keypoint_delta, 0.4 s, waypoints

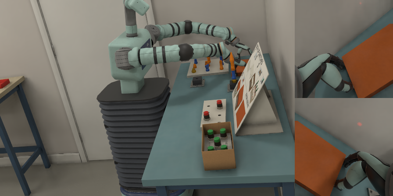R 392 806 1966, 8 98 18, 92 0 -40, 49, tips 12 9 104, 17 70 105, 4 71 105. L 465 805 2183, -5 98 -20, -97 0 25, 50, tips 11 -8 104, 17 -70 105, 4 -70 105. Base. Camera 823, -8 39 92, 98 19 0

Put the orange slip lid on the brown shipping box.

R500492502505500498497500501t502500500i500500500m500500500 L499492496497500503506500500t502500500i501500501m500500500 B500500500
